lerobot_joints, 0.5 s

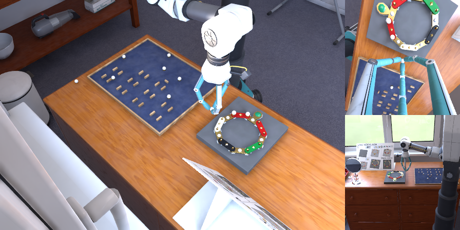R joints 7 26 -8 104 28 -106 88, 456 -369 74, -1 0 -100, 27 -96 0, 9, tips 0 -11 199, 9 6 199, -9 5 199. Torso joints 548. Base. Camera 998 -736 837, -58 24 -78, 42 91 -3
{"j1.pos": 7.4, "j2.pos": 26.2, "j3.pos": -8.1, "j4.pos": 103.6, "j5.pos": 27.8, "j6.pos": -106.2, "j7.pos": 87.6, "grip.pos": 5, "thumb_x.pos": 0.0, "thumb_y.pos": -10.6, "thumb_z.pos": 199.1, "index_x.pos": 9.4, "index_y.pos": 5.6, "index_z.pos": 199.0, "middle_x.pos": -9.4, "middle_y.pos": 5.2, "middle_z.pos": 199.3, "t1.pos": 547.8, "forward.pos": 0.0, "left.pos": 0.0, "turn_left.pos": 0.0}

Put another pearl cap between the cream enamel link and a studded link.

{"j1.pos": 10.5, "j2.pos": 24.2, "j3.pos": -11.2, "j4.pos": 99.4, "j5.pos": 26.1, "j6.pos": -104.2, "j7.pos": 88.5, "grip.pos": 0, "thumb_x.pos": 0.0, "thumb_y.pos": -4.0, "thumb_z.pos": 196.9, "index_x.pos": 0.4, "index_y.pos": -0.1, "index_z.pos": 195.2, "middle_x.pos": 0.8, "middle_y.pos": -0.6, "middle_z.pos": 195.4, "t1.pos": 547.8, "forward.pos": -0.1, "left.pos": -0.1, "turn_left.pos": 0.0}
